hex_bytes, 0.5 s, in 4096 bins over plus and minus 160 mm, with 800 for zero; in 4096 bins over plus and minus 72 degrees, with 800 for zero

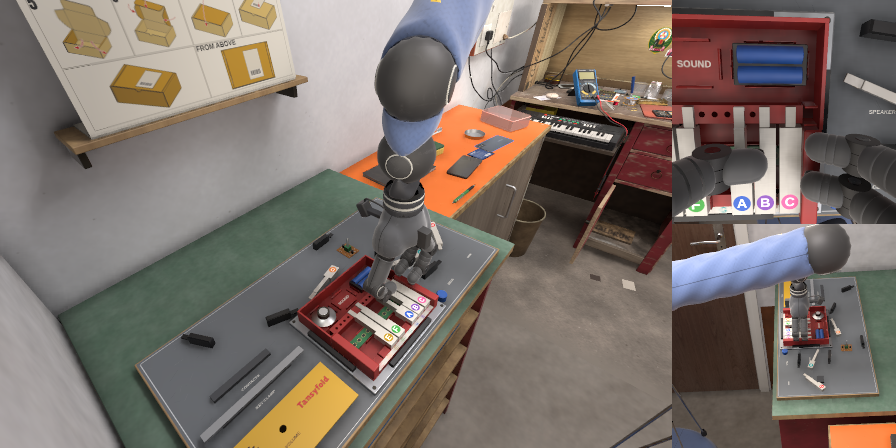R 94 464 424, 3 100 4, 71 -5 70, 24, tips 0 -23 158, 15 24 161, -15 23 161. Camera 524, -3 60 80, 100 4 0

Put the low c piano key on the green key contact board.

993DEF8158267DEAC1DB08008008008007E47F48007E97FB
